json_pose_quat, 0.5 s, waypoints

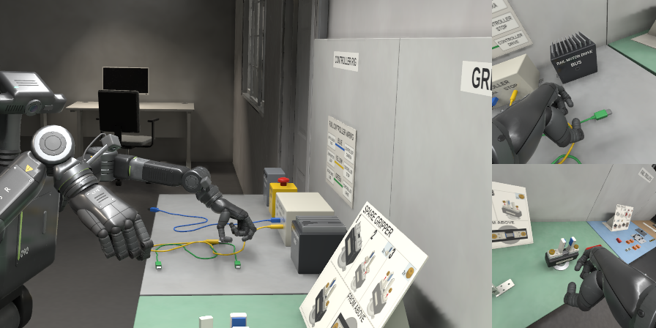R 448 -358 1124, 20 23 -95, 84 -54 5, 14, tips 17 26 106, 17 68 108, 6 43 75, -10 40 66, -21 39 60. L 478 483 912, 15 -33 -93, -95 -31 -5, 14, tips 17 -26 106, 17 -67 108, 7 -44 74, -10 -40 66, -22 -39 60. Base. Camera 808 -1420 1484, -16 97 -17, 99 16 2
{"right": {"position": [0.448, -0.358, 1.124], "rotation": [0.052, -0.867, -0.475, -0.145], "gripper": 0.014, "thumb": [0.017, 0.026, 0.106], "index": [0.017, 0.068, 0.108], "middle": [0.006, 0.043, 0.075], "ring": [-0.010, 0.040, 0.066], "little": [-0.021, 0.039, 0.060]}, "left": {"position": [0.478, 0.483, 0.912], "rotation": [0.088, 0.792, -0.582, 0.162], "gripper": 0.014, "thumb": [0.017, -0.026, 0.106], "index": [0.017, -0.067, 0.108], "middle": [0.007, -0.044, 0.074], "ring": [-0.010, -0.040, 0.066], "little": [-0.022, -0.039, 0.060]}, "base": [0.000, 0.000, 0.000]}

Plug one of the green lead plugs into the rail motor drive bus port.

{"right": {"position": [0.448, -0.357, 1.124], "rotation": [0.051, -0.867, -0.475, -0.145], "gripper": 0.015, "index": [0.017, 0.068, 0.107], "little": [-0.021, 0.040, 0.059]}, "left": {"position": [0.488, 0.435, 0.872], "rotation": [0.094, 0.773, -0.606, 0.159], "gripper": 0.015, "index": [0.017, -0.068, 0.107], "middle": [0.007, -0.044, 0.075], "little": [-0.021, -0.039, 0.060]}}
